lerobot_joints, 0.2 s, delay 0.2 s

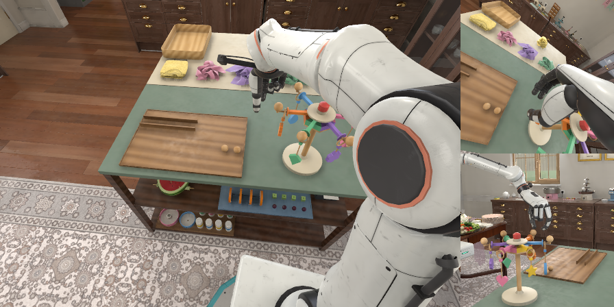R joints -25 11 101 -36 43 28, 642 235 1082, -1 -1 -100, 100 1 -1, 41, tips 21 36 177, 34 98 178, 9 98 178, -14 57 94, -30 55 85. Torso joints 523. Base. Camera 14 176 1587, 60 15 -79, 25 -97 0
{"j1.pos": -25.2, "j2.pos": 10.5, "j3.pos": 100.9, "j4.pos": -35.6, "j5.pos": 43.5, "j6.pos": 28.4, "grip.pos": 30, "thumb_x.pos": 21.2, "thumb_y.pos": 35.6, "thumb_z.pos": 176.6, "index_x.pos": 34.0, "index_y.pos": 97.9, "index_z.pos": 177.7, "middle_x.pos": 8.8, "middle_y.pos": 97.6, "middle_z.pos": 177.8, "ring_x.pos": -14.2, "ring_y.pos": 57.0, "ring_z.pos": 93.8, "little_x.pos": -30.2, "little_y.pos": 55.1, "little_z.pos": 84.6, "t1.pos": 522.9, "forward.pos": 0.0, "left.pos": 0.0, "turn_left.pos": 0.0}

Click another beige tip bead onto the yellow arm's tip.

{"j1.pos": -33.4, "j2.pos": 19.2, "j3.pos": 103.5, "j4.pos": -51.5, "j5.pos": 41.8, "j6.pos": 58.4, "grip.pos": 30, "thumb_x.pos": 21.3, "thumb_y.pos": 35.3, "thumb_z.pos": 176.7, "index_x.pos": 33.9, "index_y.pos": 98.0, "index_z.pos": 177.6, "middle_x.pos": 8.8, "middle_y.pos": 97.7, "middle_z.pos": 177.7, "ring_x.pos": -14.1, "ring_y.pos": 56.7, "ring_z.pos": 93.9, "little_x.pos": -29.4, "little_y.pos": 55.2, "little_z.pos": 84.8, "t1.pos": 523.0, "forward.pos": 0.0, "left.pos": -0.1, "turn_left.pos": 0.0}
